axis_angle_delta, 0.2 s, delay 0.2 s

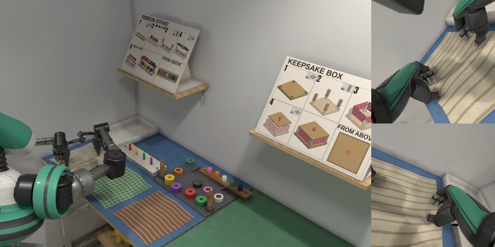R 746 -161 16, 1 2 -100, 91 41 2, 28, tips 15 25 125, 21 69 125, 4 68 126, -12 69 122, -28 71 109. L 624 -36 16, 1 0 -100, -91 -42 0, 33, tips 15 -22 125, 21 -71 126, 3 -70 126, -12 -69 122, -28 -71 109. Base. Camera -1042 -759 1165, 88 7 -47, 8 -100 1

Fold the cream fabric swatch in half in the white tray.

right position: 0.0 -0.2 0.4; rotation: -0.41 0.91 -0.01 3.3; gripper: 3.2; thumb: -0.1 -0.4 0.0; index: 0.0 0.0 0.0; middle: 0.0 0.0 0.0; ring: 0.0 0.1 0.0; little: 0.0 0.0 0.0
left position: 0.0 0.0 -0.1; rotation: 0.09 0.99 0.12 0.1; gripper: 2.8; thumb: 0.0 -0.3 0.0; index: 0.0 0.2 0.0; middle: 0.0 0.1 0.0; ring: 0.0 0.0 0.0; little: 0.0 0.0 0.0
base: 0.0 0.0 0.0
